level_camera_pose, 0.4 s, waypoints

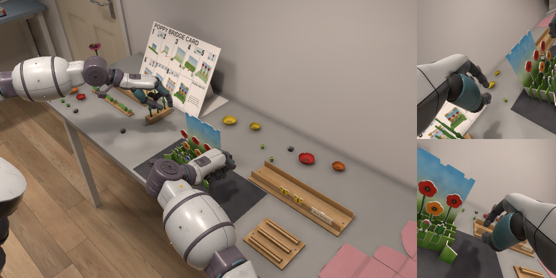R 8 834 823, 37 88 31, 73 -48 49, 0, tips 24 60 149, 30 96 155, 9 55 93. L -211 771 1121, 37 92 7, -91 38 -16, 0, tips 24 -60 149, 30 -96 155, 8 -54 93. Base. Camera 922, -3 64 77, 100 4 0
R502708456537588531573452549000t500500500i500500500m500500500 L447693530537592507409538484000t500500500i500500500m500500500 B500500500

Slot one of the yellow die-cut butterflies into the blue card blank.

R539713447537589528572454552001t500499501 L447693530537593507409538484000
